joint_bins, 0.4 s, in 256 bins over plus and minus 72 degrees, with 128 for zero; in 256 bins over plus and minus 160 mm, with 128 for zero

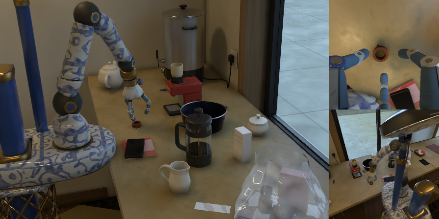R joints -9 14 28 133 -17 26 115, 355 205 67, 13 8 -99, 43 -90 -1, 65, tips 0 -41 146, 35 20 146, -35 20 146. Torso joints 581. Base. Camera 75 -1604 877, 20 89 -40, 97 -23 -4

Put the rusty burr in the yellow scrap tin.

125 129 127 129 125 125 131 109 128 129 128 127 127 128 129 127 128 128 128 128 128
